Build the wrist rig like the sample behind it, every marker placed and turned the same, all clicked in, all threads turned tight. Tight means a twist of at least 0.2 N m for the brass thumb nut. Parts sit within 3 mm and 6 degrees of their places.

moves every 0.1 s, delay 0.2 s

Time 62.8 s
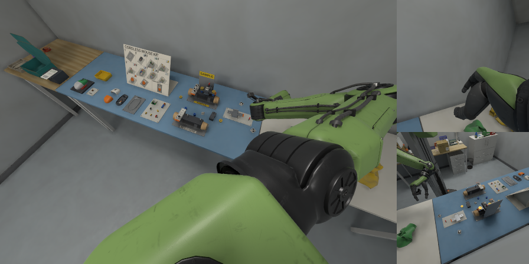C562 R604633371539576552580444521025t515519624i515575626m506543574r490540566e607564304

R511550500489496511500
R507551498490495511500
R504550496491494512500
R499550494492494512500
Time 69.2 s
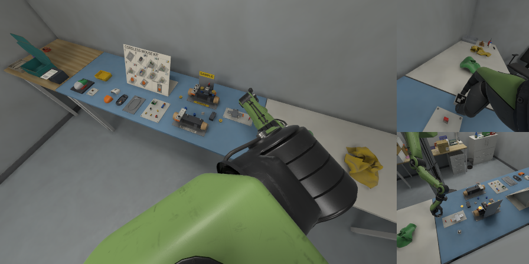C562 R599680384517593532589499455013t515527624i515565626m507545563r490543555e570610311

R479482501498520503500
R476480500497520503500
R473479500497519503500
R474479499497517502500
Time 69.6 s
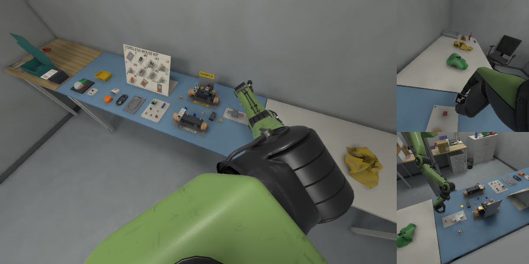C562 R590673384521595524573501432013t515527624i515565626m507545563r490543555e561607320

R477480499497514502500
R482484499497511502500
R486487499497509502500
R490491499498506501500
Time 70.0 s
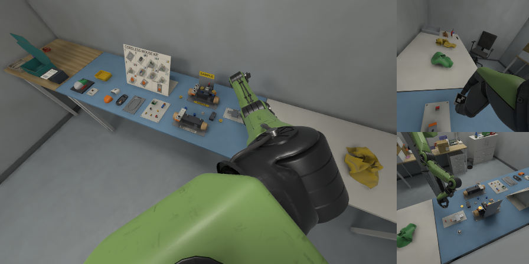C562 R580665384522596515557500418013t515527624i515565626m507545563r490543555e554602327

hold
R499499499
hold
hold
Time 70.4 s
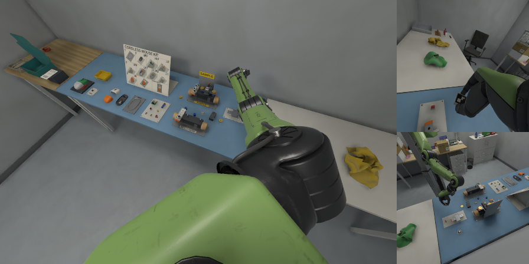C562 R578662384522597512553499415013t515527624i515565626m507545563r490543555e552600328

hold
hold
B500500507
B500500519
R499500500 B500500534
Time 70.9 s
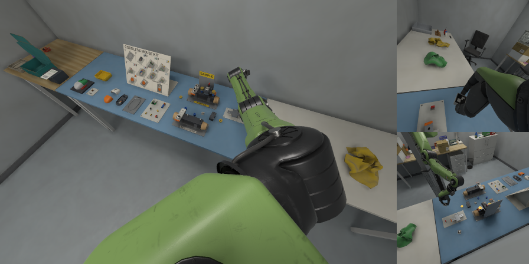C562 R578663384522597512553499415013t515527624i515565626m507545563r490543555e552600328

R497499500 B500500546
B500500557
B500500566
R499500500 B500500573
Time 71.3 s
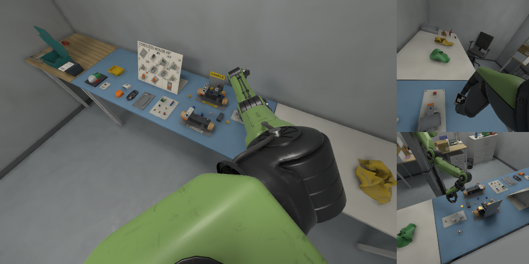C562 R577662384522597512553499415013t515527624i515565626m507545563r490543555e554600328

B500500578
B500500579
B500500578
B500500575
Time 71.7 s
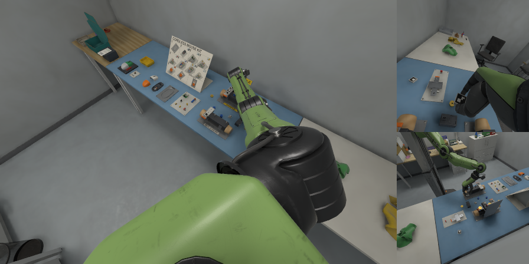C562 R577663384522597512553499415013t515527624i515565626m507545563r490543555e552600328

B500500569
B500500560
B500500550
B500500538
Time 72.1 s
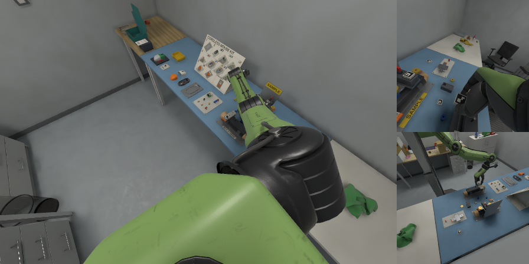C562 R577662384522597512553499415013t515527624i515565626m507545563r490543555e552600328

R501500500 B500500525
R502500499 B500500512
hold
R502500500
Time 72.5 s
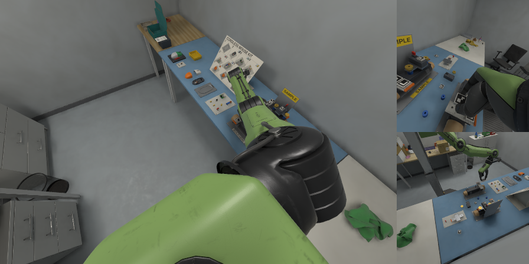C562 R578662384522597512553499415013t515527624i515565626m507545563r490543555e553600328

hold
hold
hold
hold
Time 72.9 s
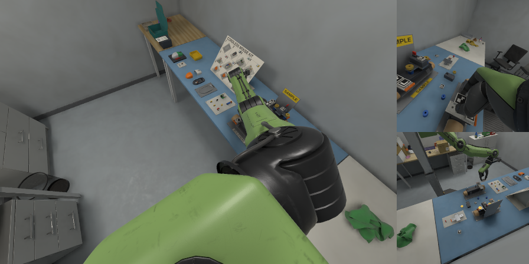C562 R578663384522597512553499415013t515527624i515565626m507545563r490543555e552600328

R500504500e500504500
R500512500e500512500
R500520500e500520500
R500526500e499523500
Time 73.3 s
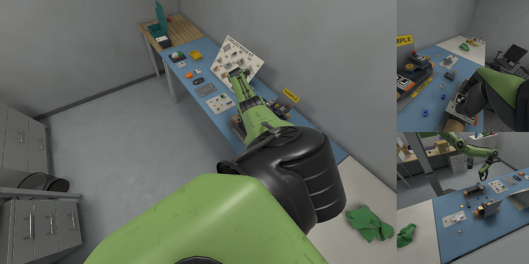C562 R578663384522597513553499415013t515527624i515565626m507545563r490543555e552600329

R500527500e499523500
R499526500e499523500
R499521500e500523500
R500514500e502520500
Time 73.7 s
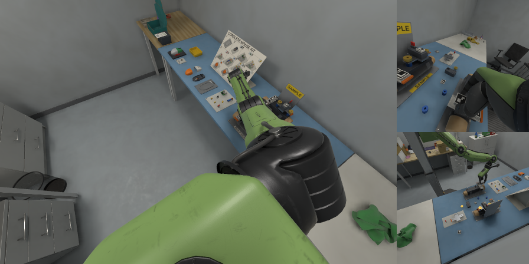C562 R578664383522597512553499415013t515527624i515565626m507545563r490543555e552599328

hold
R500500500
hold
hold
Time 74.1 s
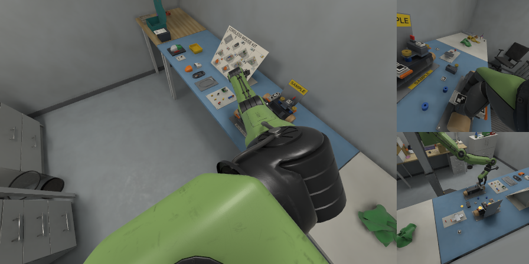C562 R578662384522597512553499415013t515527624i515565626m507545563r490543555e552600328

hold
hold
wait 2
R504501498499501500500
R508502496499503499500
